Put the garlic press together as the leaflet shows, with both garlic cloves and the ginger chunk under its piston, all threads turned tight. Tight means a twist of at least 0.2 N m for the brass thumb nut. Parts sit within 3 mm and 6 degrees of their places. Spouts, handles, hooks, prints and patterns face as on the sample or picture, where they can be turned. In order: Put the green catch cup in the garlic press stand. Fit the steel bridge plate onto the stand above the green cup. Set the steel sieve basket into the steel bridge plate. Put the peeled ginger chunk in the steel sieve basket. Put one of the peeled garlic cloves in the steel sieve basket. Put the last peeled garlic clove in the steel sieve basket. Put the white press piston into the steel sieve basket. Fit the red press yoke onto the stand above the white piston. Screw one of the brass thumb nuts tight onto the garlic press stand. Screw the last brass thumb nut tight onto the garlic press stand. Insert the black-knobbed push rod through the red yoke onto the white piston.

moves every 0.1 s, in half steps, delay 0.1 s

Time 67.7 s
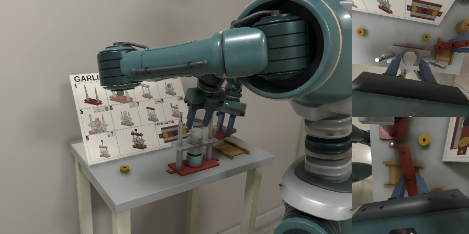C518 R546605515483596477424502565028e622525550 L519583478485594530588499547049e472527411

R488390483500512500500 L482400485492496494500
R482392477500512500500e489464506 L456418481492496494500
R473398465500510500500e471464508 L430454480492496494500
R463408453500510500500e448466507 L413502481489496493500
R454420440500512500500 L405540482489494493500e484512436
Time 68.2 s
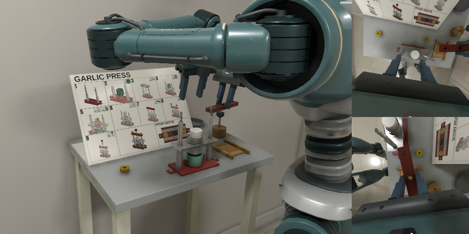C518 R543577511481596479431502572028e621516551 L513559474488596524587498550049e468515404

R446438429500512500500 L401556483490494495500
R441456421499512503500 L401554483492496496500
R437470416499512503500 L403554482492496496500
R437482414498512501500 L403554482492496494500
R440494417500510500500 L406558484492496494500
